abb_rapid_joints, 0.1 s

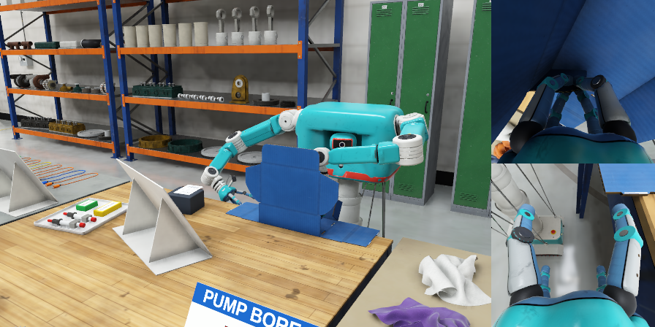R joints 6 67 -24 91 124 -70 36, 344 -359 752, 0 82 -57, 71 -40 -58, 126, tips 0 -72 124, 73 0 123, 0 72 123, -72 0 123. L joints 85 32 -79 94 -105 83 -23, 485 71 855, 20 5 -98, -21 -97 -9, 2, tips 0 8 122, 7 0 123, 0 -8 122, -7 0 122. Torso joints 389. Base. Camera 1826 673 1454, -80 -54 -26, -56 83 -2
T_ROB_R: MoveAbsJ [6.2,67.1,-23.8,90.7,124.3,-69.9,36.3], vmax, fine, tool0;
T_ROB_R: g_MoveTo 126.1;
T_ROB_R: Set_thumb [0.0,-72.3,123.5];
T_ROB_R: Set_index [72.7,0.0,122.9];
T_ROB_R: Set_middle [0.0,72.4,123.0];
T_ROB_R: Set_ring [-72.1,0.0,123.3];
T_ROB_L: MoveAbsJ [85.0,32.2,-79.3,93.9,-105.2,83.0,-22.7], vmax, fine, tool0;
T_ROB_L: g_MoveTo 2.0;
T_ROB_L: Set_thumb [0.0,7.8,121.7];
T_ROB_L: Set_index [7.1,0.0,122.5];
T_ROB_L: Set_middle [0.0,-7.7,122.2];
T_ROB_L: Set_ring [-7.0,0.0,122.2];
Set_torso [389.0];
Set_base [0.0,0.0,0.0];

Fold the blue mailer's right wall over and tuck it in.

T_ROB_R: MoveAbsJ [6.5,67.2,-24.0,90.8,124.0,-70.0,36.6], vmax, fine, tool0;
T_ROB_R: Set_thumb [0.0,-72.2,123.6];
T_ROB_R: Set_index [72.0,0.0,122.6];
T_ROB_R: Set_middle [0.0,72.6,122.8];
T_ROB_R: Set_ring [-72.4,0.0,123.2];
T_ROB_L: MoveAbsJ [83.9,32.1,-79.8,93.1,-105.3,81.9,-23.5], vmax, fine, tool0;
T_ROB_L: g_MoveTo 0.0;
T_ROB_L: Set_thumb [0.0,-16.2,102.7];
T_ROB_L: Set_index [-28.0,0.0,88.6];
T_ROB_L: Set_middle [0.0,27.3,89.2];
T_ROB_L: Set_ring [27.0,0.0,90.2];
